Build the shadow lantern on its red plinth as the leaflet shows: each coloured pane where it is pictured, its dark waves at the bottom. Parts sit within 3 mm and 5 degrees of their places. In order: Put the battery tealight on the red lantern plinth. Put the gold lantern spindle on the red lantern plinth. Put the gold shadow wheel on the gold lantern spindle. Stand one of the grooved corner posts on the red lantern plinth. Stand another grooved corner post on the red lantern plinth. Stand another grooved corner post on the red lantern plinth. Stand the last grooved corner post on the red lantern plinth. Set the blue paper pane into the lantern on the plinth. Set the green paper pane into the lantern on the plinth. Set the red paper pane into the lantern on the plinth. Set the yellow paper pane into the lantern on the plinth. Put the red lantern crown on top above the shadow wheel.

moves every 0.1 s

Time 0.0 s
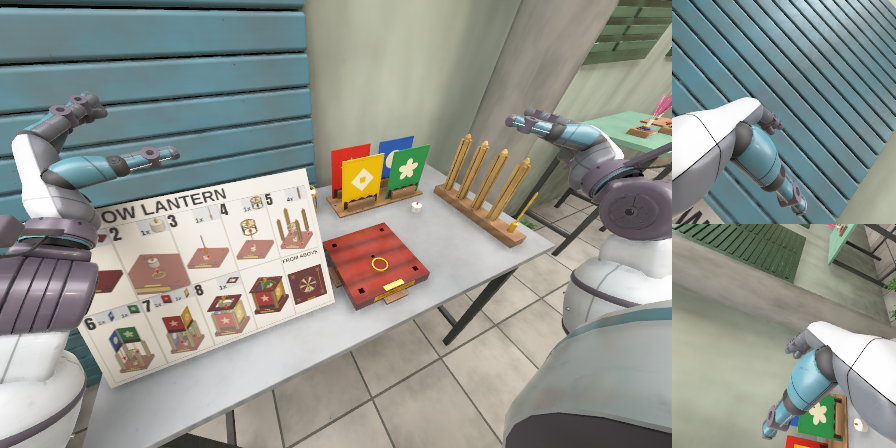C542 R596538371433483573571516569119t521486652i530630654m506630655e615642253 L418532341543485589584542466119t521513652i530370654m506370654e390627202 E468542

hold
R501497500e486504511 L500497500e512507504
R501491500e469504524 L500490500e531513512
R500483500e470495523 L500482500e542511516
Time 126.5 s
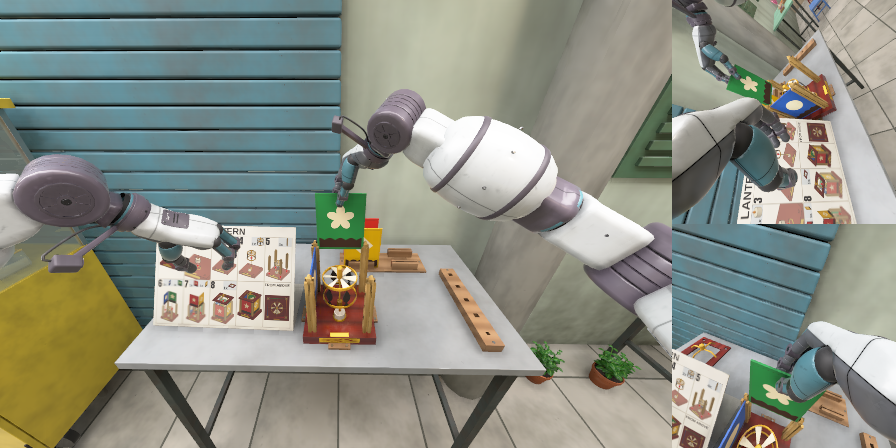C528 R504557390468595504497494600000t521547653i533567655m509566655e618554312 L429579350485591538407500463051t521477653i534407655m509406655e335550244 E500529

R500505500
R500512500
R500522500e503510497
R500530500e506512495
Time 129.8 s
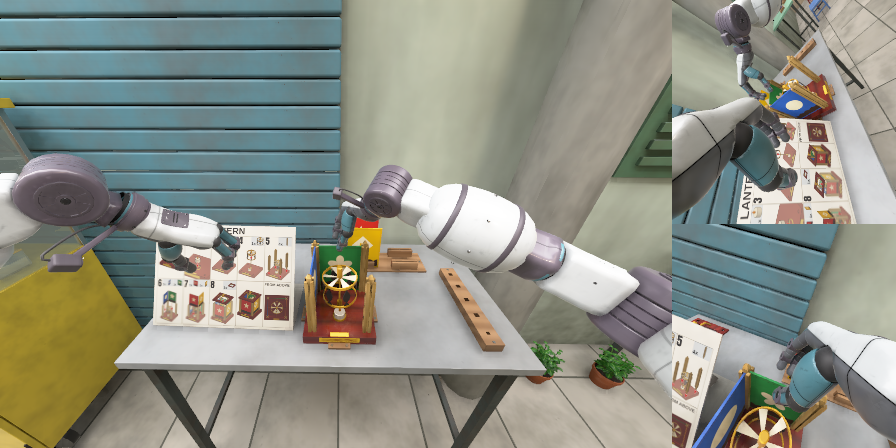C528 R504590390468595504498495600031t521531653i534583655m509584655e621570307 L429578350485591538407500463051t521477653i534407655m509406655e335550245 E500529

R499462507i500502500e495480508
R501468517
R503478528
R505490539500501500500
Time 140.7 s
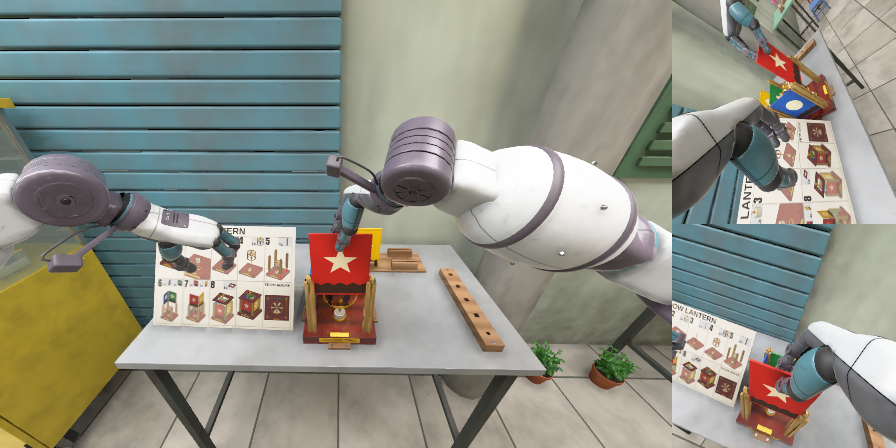C528 R504568352468595505500495600000t521548653i534568654m509567655e630556304 L429578350485591538407501463051t521477653i534407655m509406655e335550244 E500529

R501536500t500511496m500493496
R500536500
R500536500
R500537500e504518492
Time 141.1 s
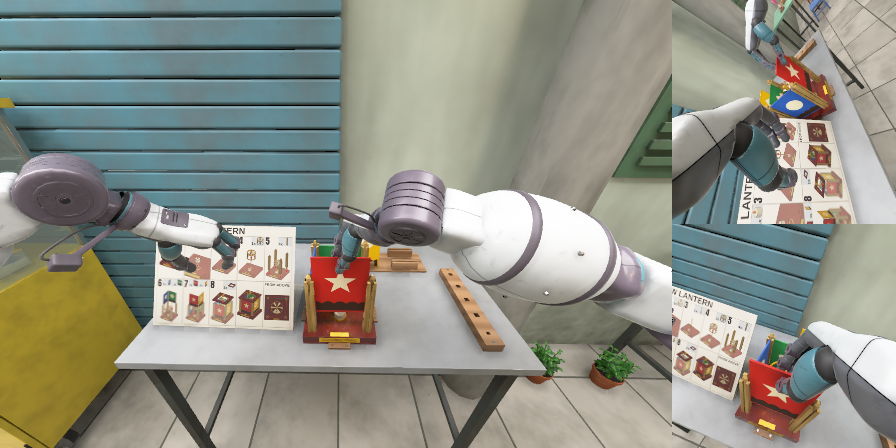C528 R504584352467594505500495600000t521547653i534567654m509567654e632565300 L429578350485591538407501463051t521477653i534407655m509406655e335550244 E500529

R500536500e504516492
R500533500e502515493
R500527500
R501519500
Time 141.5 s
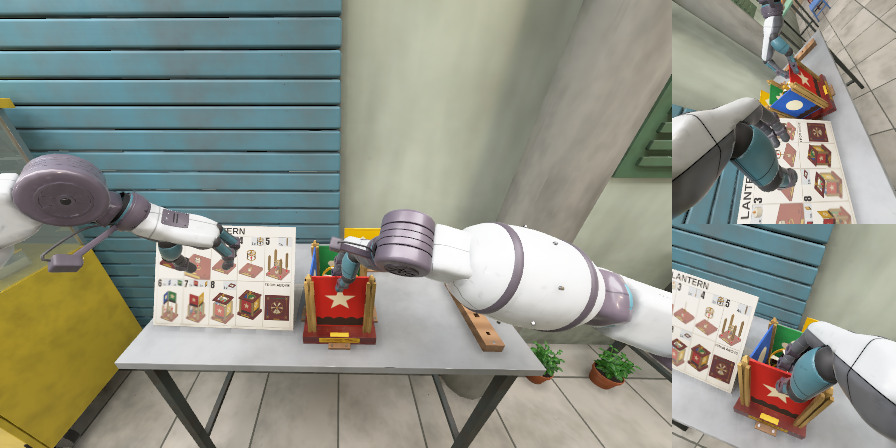C528 R504597352467594505500495600000t521547653i534567654m509567654e633572297 L429578350485591538407500463051t521477653i534407655m509406655e335550244 E500529

R500511500
R500506499
R500503500
R500501500
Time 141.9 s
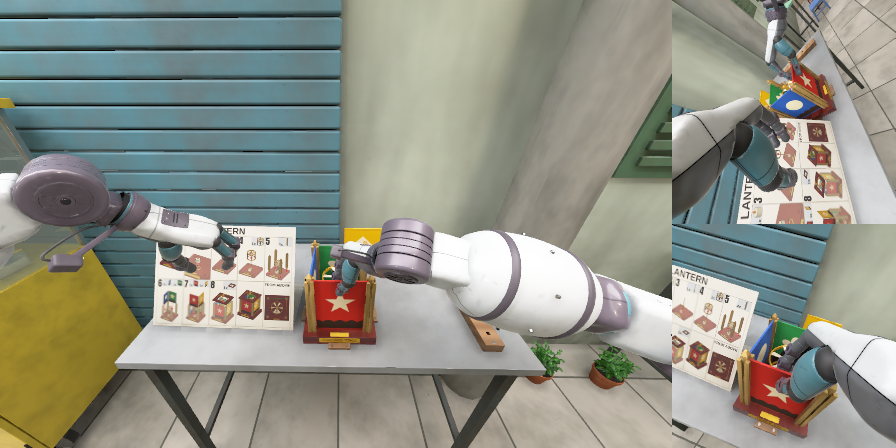C528 R504600352467594505500495600000t521547653i534567654m509567654e633574296 L429578350485591538407500463051t521477653i534407655m509406655e335550245 E500529

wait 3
Rt500506498i499498499m499497498
R500500500t500499500i500499500m500499500
Ri500501500m500501500
hold
Rt500500499i500502500m500501500
Rt500499500m500501500
R500499500t500495500i500505500m500506500
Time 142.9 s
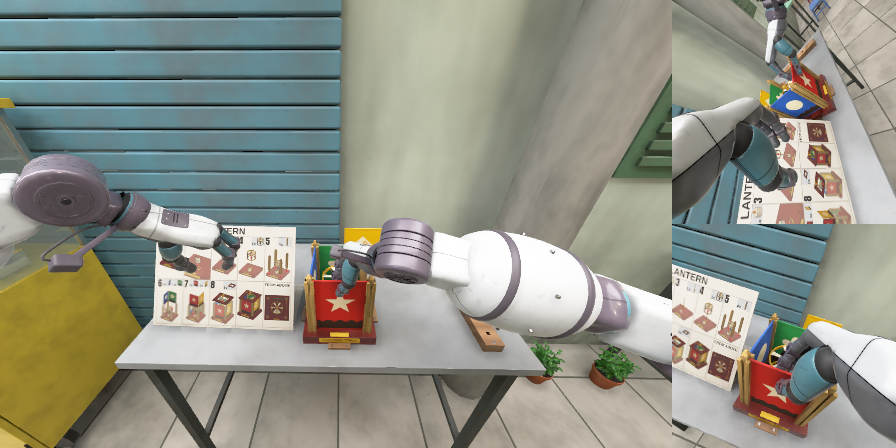C528 R504600352467594505500495600004t521545653i534570654m509569655e633574296 L429578350485591538407500463051t521477653i534407655m509406655e335550244 E500529

R500494500t500491500i500508500m500511499
R500488500t500489500i500511500m500513500
R500479500t500489500i500512500m500512500
R499470500e498483507
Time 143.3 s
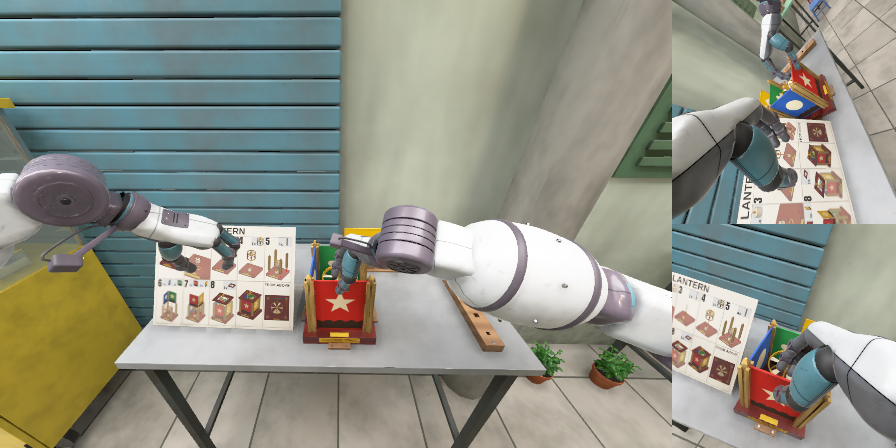C528 R504593352467594505500494600030t521533653i534583654m509584654e633572297 L429578350485591538407500463051t521477653i534407655m509406655e335550244 E500529

R499463501499500498500t500497500e494476512
R500458502499500496500e490472515
R502459508499501493500e487470517
R505462516499501490500e485468518
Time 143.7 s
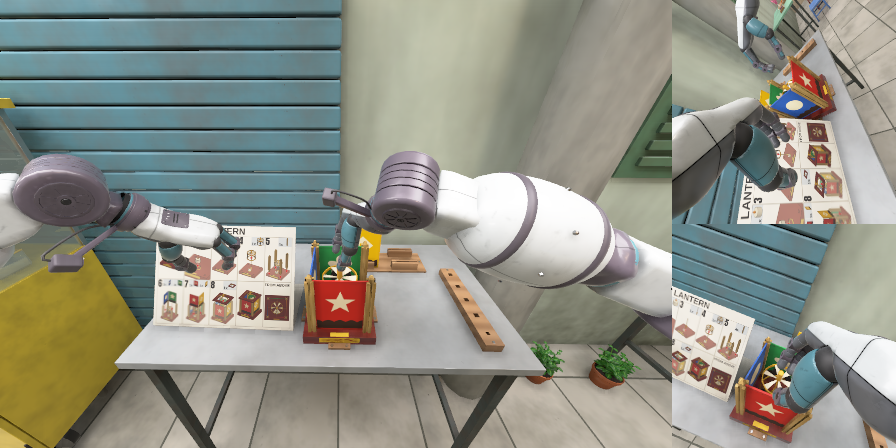C528 R505576355474597504501496600034t521531653i534585654m509586654e629561303 L429578350485591538407500463051t521477653i534407655m509406655e335550245 E500529

R509472527499500489500e485472515
R513484538499500488500e485478513
R515495545499501488500e485483512
R514503547499501488500e483488512
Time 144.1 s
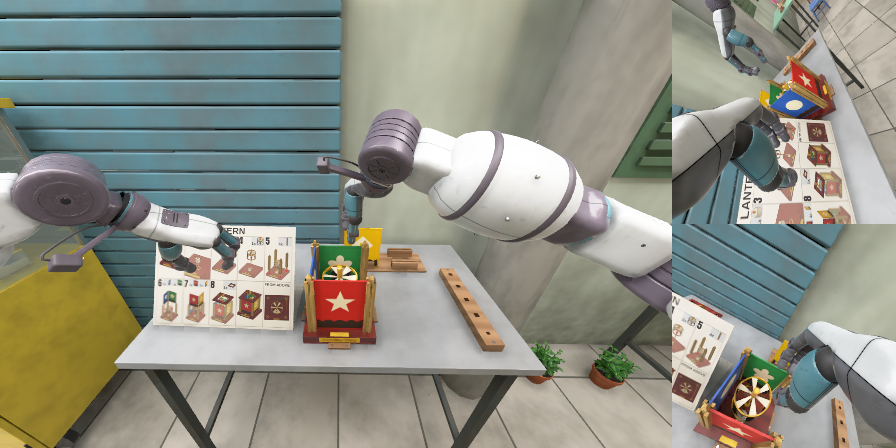C528 R511570371492600502501498600034t521531653i534585654m509586654e623550309 L429578350485591538407500463051t521477653i534407655m509406655e335550245 E500529

R513508548500501487500e482490512
R512512548500501487500e482492512
R512515548500501487500e479494513
R510516548500501487500e477494513
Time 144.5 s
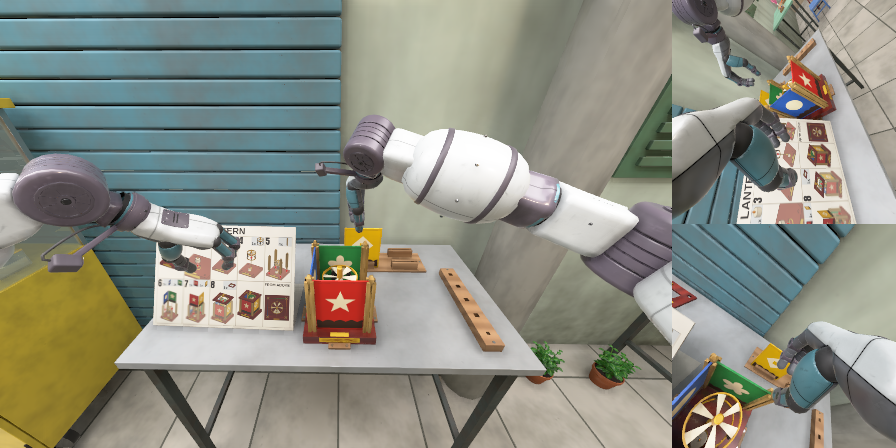C528 R517575392511599500501500600034t521531653i534585654m509586654e614547315 L429578350485591538407500463051t521477653i534407655m509406655e335550245 E500529

R509516548500501487500e474494514
R508517548500501488500e472496514
R507520547501500488500e470498514
R506520547501500489500e469499513
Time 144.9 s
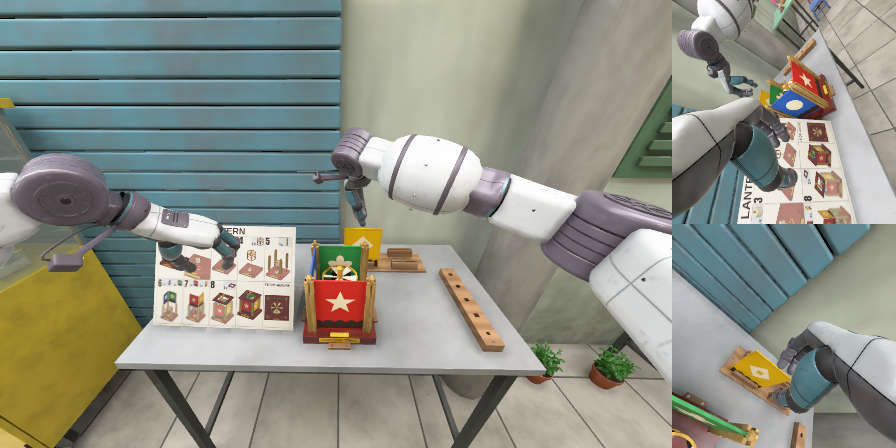C528 R521582413529596498502501600034t521531653i534585654m509586654e602544321 L429578350485591538407500463051t521477653i534407655m509406655e335550245 E500529

R505523542501500492500e472505511
R505524535502500495500e479506508
R503522522e489508504
R501516510
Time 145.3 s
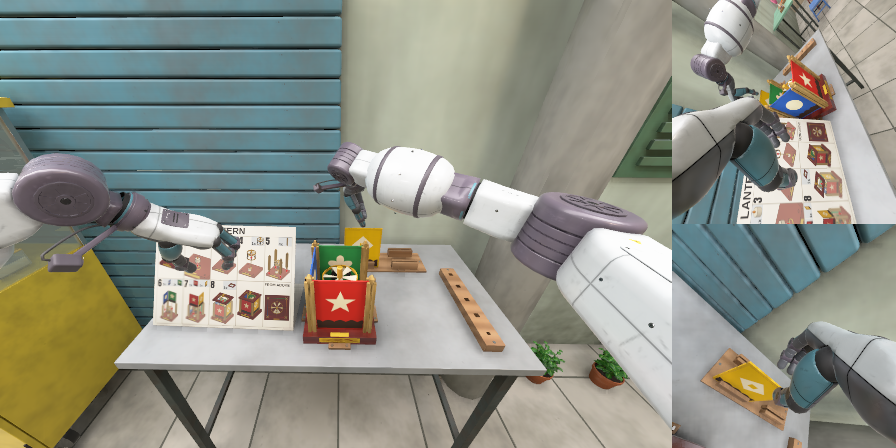C528 R523591425535594498503501600034t521531653i534585654m509586654e592546324 L429578350485591538407500463051t521477653i534407655m509406655e335550244 E500529

R501510503
hold
hold
hold
hold
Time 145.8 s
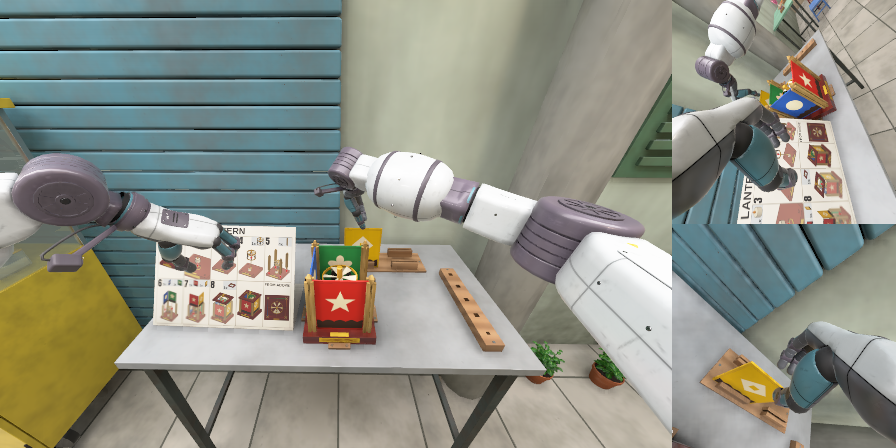C528 R523593426534594499502500600034t521531653i534585654m509586654e592547325 L429578350485591538407500463051t521477653i534407655m509406655e335550244 E500529

R502506501500500499500t500503500i500498500m500498500
R503513501t500505500i500496500m500495500
R504521501
R505525501499499500500t500503500i500496500m500495500
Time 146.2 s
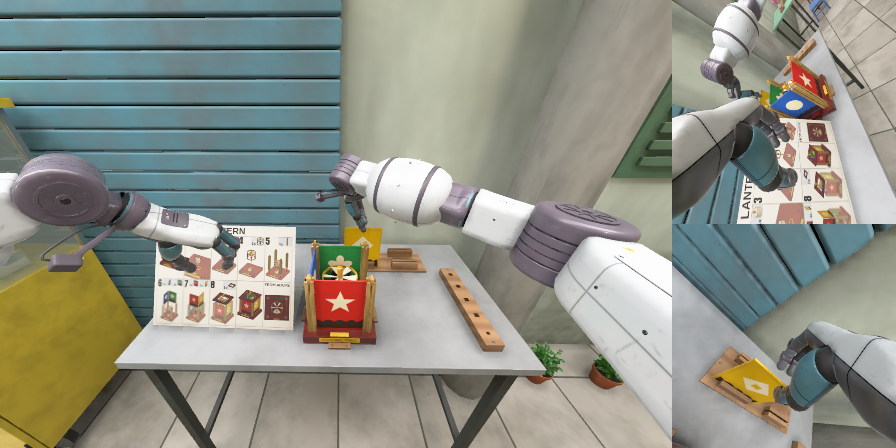C528 R524598426535594499502500600026t521535653i534582654m509582654e592550324 L429578350485591538407500463051t521477653i534407655m509406655e335550245 E500529

R504523500t500503500i500496500m500495500
R502515500500500500500i500496500m500495500
R500507500t500503500i500496500m500495500
Rt500503500i500496500m500495500
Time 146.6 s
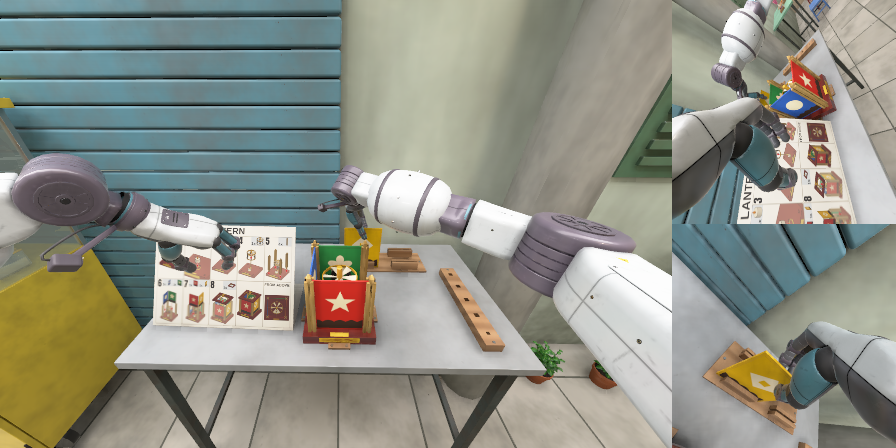C528 R525605426535594499502501600018t521538653i534577654m509576654e593554324 L429578350485591538407500463051t521477653i534407655m509406655e335550244 E500529

Rt500503500i500496500m500495500
Rt500503500i500496500m500495500
Rt500503500i500496500m500495500
Rt500503500i500496500m500495500
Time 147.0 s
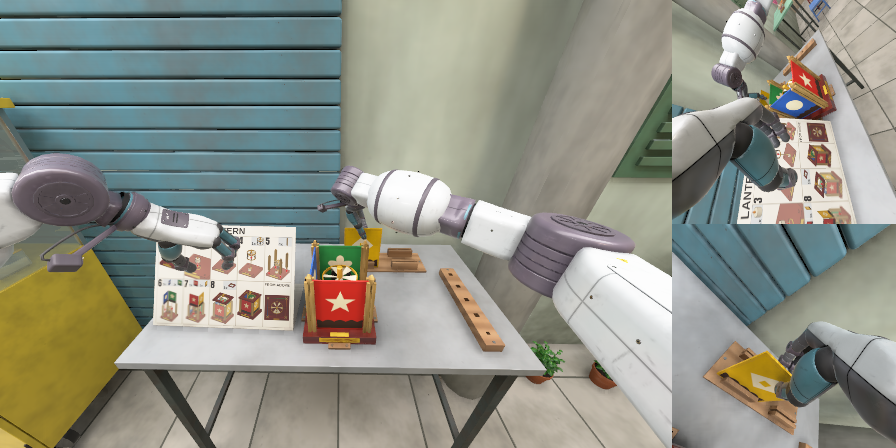C528 R525605426535594499502501600009t522542653i534573654m509569654e593554324 L429578350485591538407500463051t521477653i534407655m509406655e335550244 E500529

Rt500504500i500496500m500495500
Ri500495500
Rt500501500i500495500m500499500
Ri500497500m499499499
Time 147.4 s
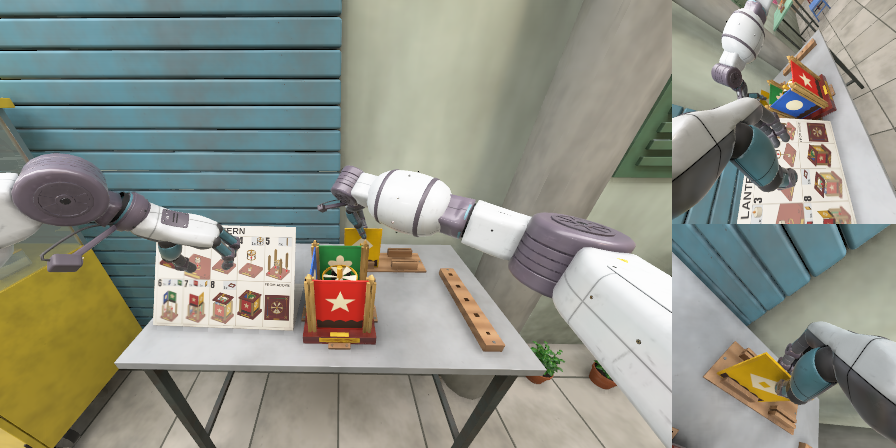C528 R525605426535594499502501600002t522544653i534567655m510566655e593554324 L429578350485591538407500463051t521477653i534407655m509406655e335550245 E500529

Rt500505499i499500500m499497499
Rt501509498i499499499m499495498
Rt501512496i499497498m500494497
Ri499496498
Rt501511497i499495498m499492497
hold
R500499500
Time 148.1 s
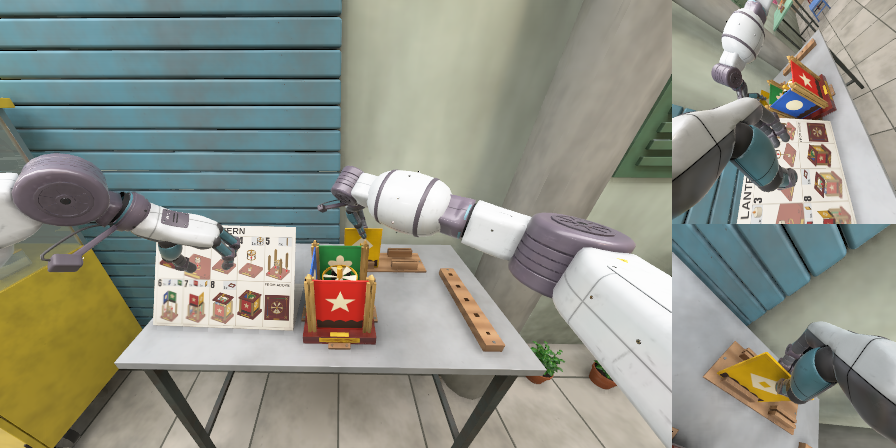C528 R525605426535594499502501600000t522545653i533566654m509565655e593554324 L429578350485591538407500463051t521477653i534407655m509406655e335550244 E500529

R500493500i500497499e501493500
R500485500
R500473499500499500500
R500465498500497500500
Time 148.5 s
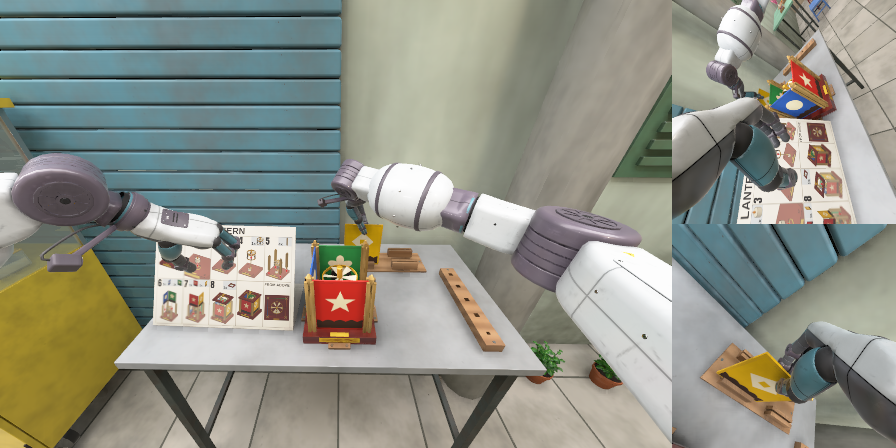C528 R525599426536593499501501600000t522545653i534566654m509565655e593550324 L429578350485591538407500463051t521477653i534407655m509406655e335550244 E500529

R498458495500492500500e508479498
R496456490500487500500e516478494
R495457487500483500500e520481492
R496462485500481500500e520486492
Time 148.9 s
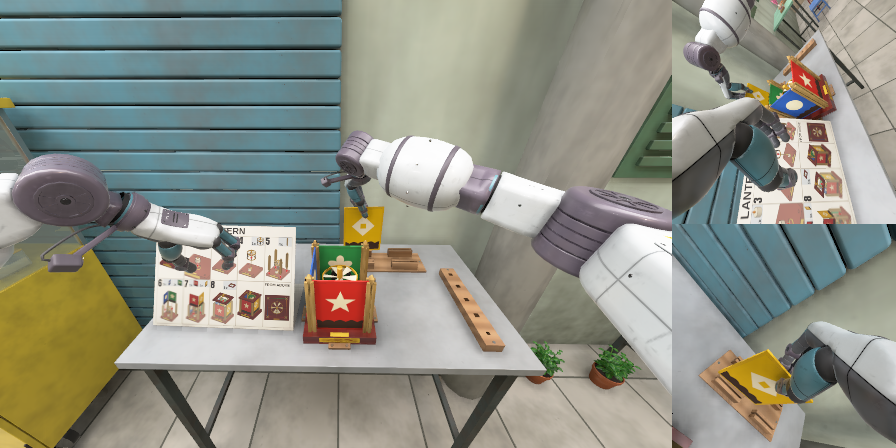C528 R524580423535593506483500599000t522546653i534566654m509564655e599542322 L429578350486591538407501463051t521477653i534407655m509406655e335550244 E500529

R496463485500481500500e521487490
R497463484499481501500e520487490
R496464483499481501500e516488492
R496465482499481500500e516488491
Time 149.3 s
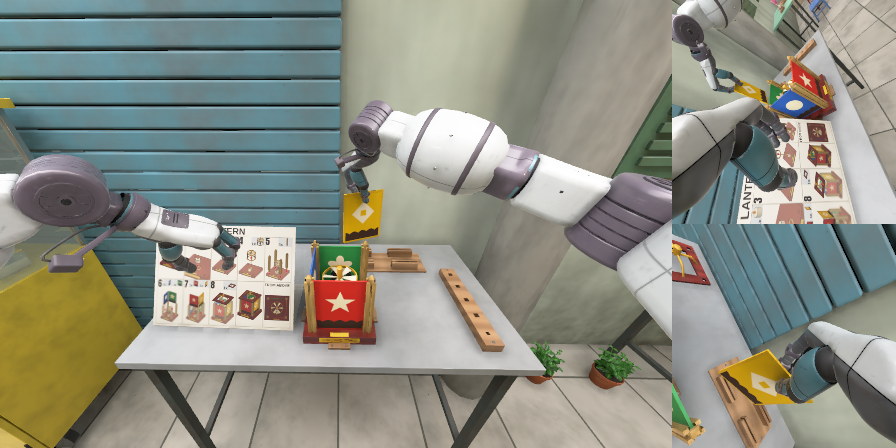C528 R522565416532593516455500590000t522546653i534566654m509564655e607537318 L429579350486591538407501463051t521477653i534407655m509406655e335550244 E500529

R497464481500481500500t500511497
R497465480500481501500
R497466479499481501500
R498467478499480500500
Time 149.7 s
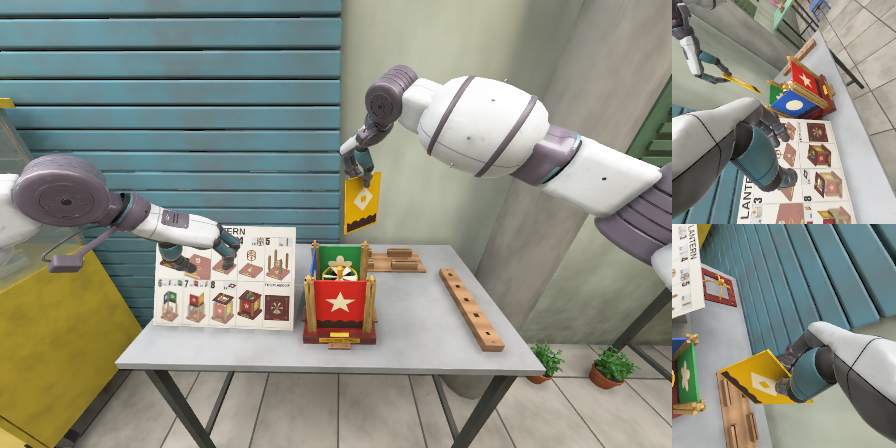C528 R520549408526593524432500573000t522546653i534566654m509564655e613532315 L429579350486591538407501463051t521477653i534407655m509406655e335550244 E500529

R498468477499480500500
R498469475499481501500e510491493
R499470474499481501500
R501472472499481500500
